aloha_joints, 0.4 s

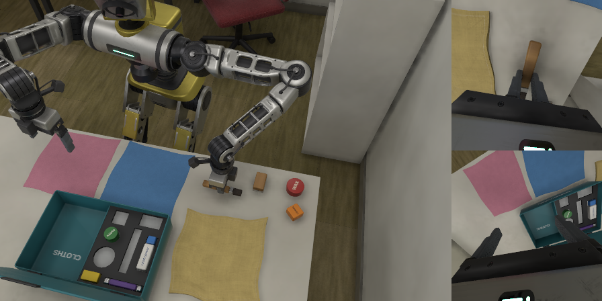R joints 105 10 -76 73 -80 110 -113, 458 -16 310, 0 0 -100, 0 100 0, 110. L joints 55 98 -75 128 81 -71 127, 277 395 48, 1 0 -100, -100 -10 -1, 19. Torso joints 329. Base. Camera 833 646 1132, -52 -22 -82, -39 92 0
[0.966, 1.717, -1.314, 2.227, 1.422, -1.243, 2.216, 0.17, 1.837, 0.177, -1.320, 1.280, -1.392, 1.925, -1.972, 1.00, 0.329, 0.000, 0.000, 0.000]

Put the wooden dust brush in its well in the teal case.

[1.068, 1.639, -1.138, 2.208, 1.554, -1.495, 2.118, 0.13, 1.837, 0.177, -1.320, 1.280, -1.392, 1.925, -1.973, 1.00, 0.329, 0.000, 0.000, 0.000]
